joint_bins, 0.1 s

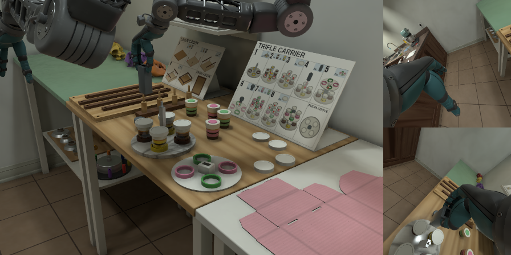R joints -1 20 -29 112 -13 -78 55, 462 -180 250, 0 0 -100, 94 -35 0, 30, tips 15 23 124, 24 68 125, 6 68 125, -10 42 56. L joints 28 15 -32 82 9 -66 31, 632 148 282, 0 0 -100, -100 0 0, 96, tips 15 12 123, 21 -106 124, 4 -106 125, -13 -107 122. Torso joints 768. Base. Camera -246 750 551, 46 -79 -40, -87 -50 -1

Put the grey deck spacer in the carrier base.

118 131 128 137 124 127 131 41 128 128 128 128 128 128 128 128 128 128 128 128 128 128 128 128 128 128 128 255 128 128 128 128 128 128 128 128 128 128 128 128 128 128 128 128
